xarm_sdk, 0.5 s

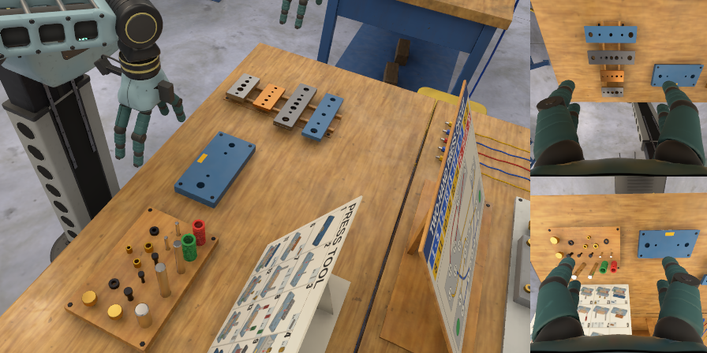R 398 -188 270, 0 0 -100, 0 100 0, 112, tips 19 -66 131, 19 66 131, -19 66 131, -19 -66 131. L 489 283 328, 0 0 -100, 0 -100 0, 112, tips 19 66 131, 19 -66 131, -19 -66 131, -19 66 131. Camera 791 -629 803, -24 62 -74, 90 43 7
right.set_servo_cartesian([398.3, -187.6, 269.8, -179.9, -0.1, 180.0])
right.set_gripper_position(850)
right.move_thumb(18.6, -65.8, 131.2)
right.move_index(18.6, 65.7, 131.2)
right.move_middle(-18.6, 65.7, 131.2)
right.move_ring(-18.6, -65.7, 131.2)
left.set_servo_cartesian([488.7, 283.3, 327.5, 179.9, 0.1, 0.0])
left.set_gripper_position(850)
left.move_thumb(18.6, 66.1, 131.0)
left.move_index(18.6, -66.1, 131.0)
left.move_middle(-18.6, -66.1, 131.0)
left.move_ring(-18.6, 66.1, 131.0)

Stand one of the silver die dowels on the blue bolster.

right.set_servo_cartesian([401.8, -190.5, 252.0, -179.9, -0.3, 194.4])
right.set_gripper_position(671)
right.move_thumb(18.6, -51.0, 131.5)
right.move_index(18.6, 51.5, 131.5)
right.move_middle(-18.6, 51.5, 131.5)
right.move_ring(-18.6, -51.5, 131.5)
left.set_servo_cartesian([467.5, 286.5, 292.6, 180.0, 0.2, 12.4])
left.set_gripper_position(673)
left.move_thumb(18.6, 51.2, 131.4)
left.move_index(18.6, -51.8, 131.4)
left.move_middle(-18.6, -51.8, 131.4)
left.move_ring(-18.6, 51.4, 131.4)
